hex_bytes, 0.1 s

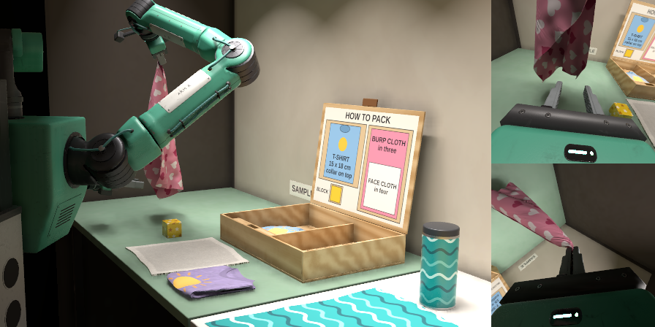R -261 -18 1970, 15 62 77, -40 -67 62, 2. L -335 362 1902, 87 19 45, 46 0 -89, 44. Base. Camera 493, 0 15 99, 100 0 0

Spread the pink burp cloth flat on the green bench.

800800800800800800FF48148168587E68027FD9AC800800800
